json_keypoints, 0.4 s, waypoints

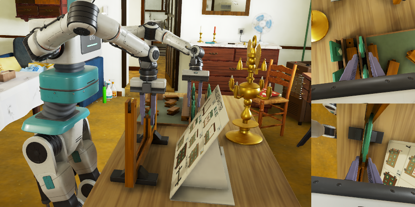R 438 -162 117, 1 -1 -100, 100 9 1, 25. L 570 220 86, 4 -37 -93, -99 -12 0, 36. Base. Camera 725 -1308 546, -21 93 -29, 97 23 3
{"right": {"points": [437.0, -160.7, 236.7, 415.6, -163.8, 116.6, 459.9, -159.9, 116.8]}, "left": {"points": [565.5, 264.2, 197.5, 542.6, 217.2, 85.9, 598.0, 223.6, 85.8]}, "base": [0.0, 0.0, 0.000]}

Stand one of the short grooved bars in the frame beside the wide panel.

{"right": {"points": [434.4, -160.9, 225.7, 424.7, -162.8, 105.7, 444.6, -161.1, 105.7]}, "left": {"points": [565.5, 264.2, 197.3, 542.6, 217.1, 85.8, 598.0, 223.6, 85.6]}, "base": [-0.1, 0.1, 0.000]}
